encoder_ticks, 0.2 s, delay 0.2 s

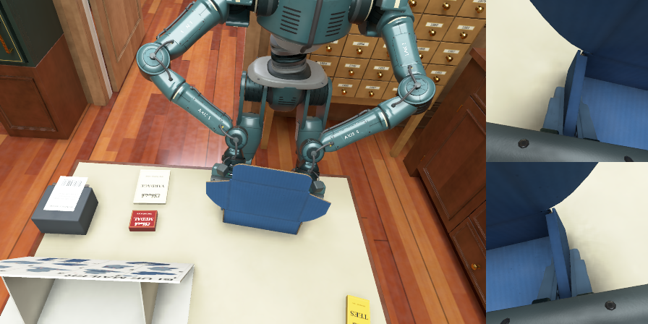R joints 59 44 -100 100 22 -60 92, 489 -214 22, 54 -8 -84, -15 -99 0, 10. L joints 70 9 -114 78 35 -54 91, 524 -7 22, 54 -8 -84, -15 -99 0, 9. Torso joints 445. Base. Camera 1026 -233 809, -67 6 -74, 0 100 8
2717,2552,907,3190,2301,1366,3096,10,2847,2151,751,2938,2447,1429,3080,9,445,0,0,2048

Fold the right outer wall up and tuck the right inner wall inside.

2717,2553,909,3190,2303,1366,3093,8,2846,2151,753,2937,2446,1429,3079,0,445,0,0,2048
